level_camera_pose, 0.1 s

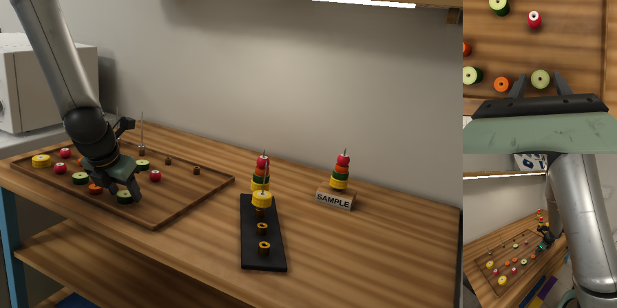R -208 428 811, 20 87 46, 92 0 -40, 55. Base. Camera 454, 3 36 93, 100 -8 0
R448607453520587546592500460055 B500500500

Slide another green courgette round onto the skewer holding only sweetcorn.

R448607453520587546592500460020
